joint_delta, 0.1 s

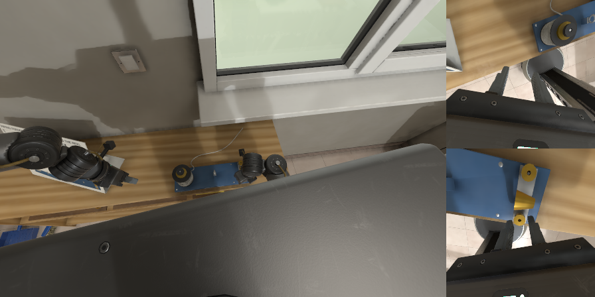R joints -9 0 -4 104 -67 -91 -127, 312 -172 62, 7 -1 -100, 30 -95 3, 29. L joints 82 54 -118 125 -51 -21 -66, 370 290 230, 5 -20 -98, -62 -78 12, 46. Torso joints 914. Base. Camera 111 -15 848, 43 -11 -90, -24 -97 0

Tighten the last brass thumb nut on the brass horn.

R509503503490443508289500 L501499500500499500501500 B500500500
